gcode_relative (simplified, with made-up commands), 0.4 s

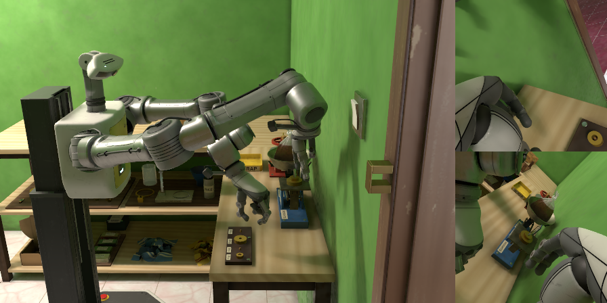R 715 -376 1087, 11 0 -99, 2 100 0, 69, tips 12 8 134, 26 93 136, 7 93 136, -11 43 71. L 583 -312 899, 3 -1 -100, -86 51 -3, 17, tips 16 -27 122, 17 -74 123, 7 -47 80, -11 -43 71. Base. Camera 568 -1561 1556, -4 94 -33, 100 4 -3

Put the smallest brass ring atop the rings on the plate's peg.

T1 G91 G1 X-0.4 Y-0.3 Z0.1 A0.0 B0.0 C0.0 S69.8
T2 G91 G1 X-34.6 Y-44.2 Z-37.1
